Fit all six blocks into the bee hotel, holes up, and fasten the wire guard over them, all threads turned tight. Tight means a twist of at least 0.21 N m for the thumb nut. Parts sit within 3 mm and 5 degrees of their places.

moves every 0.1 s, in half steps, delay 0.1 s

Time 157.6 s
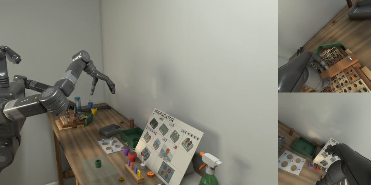C514 R448584575500600500593500537096t515488623i521606624m504606625r487607622l472604602e408572498 L366658696500600504411502454019t516472625i524438626m506438625r490457556l478458551e269593702

hold
Lt500487496m500504499
hold
L500498500498500499500
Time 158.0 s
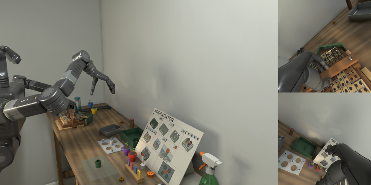C514 R448583575500600500593500537096t515488623i521606624m504606625r487607622l472604602e408572498 L366657696501600503411502455019t516472624i523438626m506438625r490457556l478458551e268593702

L500498500496500498500
L500498500495500497500
L500498500496500495500
L500498500494500494500
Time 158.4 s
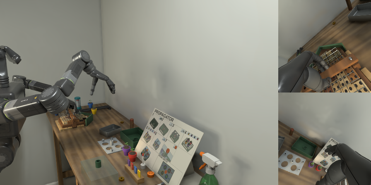C514 R448583575500600500593500537096t515488623i521606624m504606625r487607622l472604602e408572498 L366657696502600501411502455019t516472624i523438626m506438625r490457556l478458551e267593701

L499498502494500494500t499487497i500506498
L500500500495500497500
L500504500
L500508500
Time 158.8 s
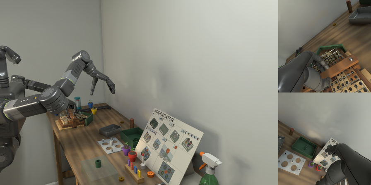C514 R448583575500600500593500537096t515488623i521606624m504606625r487607622l472604602e408572498 L365657696505600497411503455019t515472624i524438626m506438625r490457556l478458551e266593701

L501510498
L501510498
L501508498
L501508498
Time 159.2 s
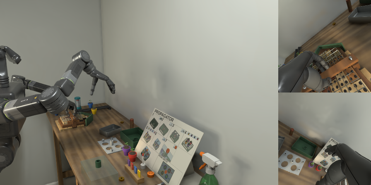C514 R448583575500600500593500537096t515488623i521606624m504606625r487607622l472604602e408572498 L365659696505600497411503455019t515472624i524438626m506438626r490457556l478458551e266593701

L501508498
L501508498
hold
hold
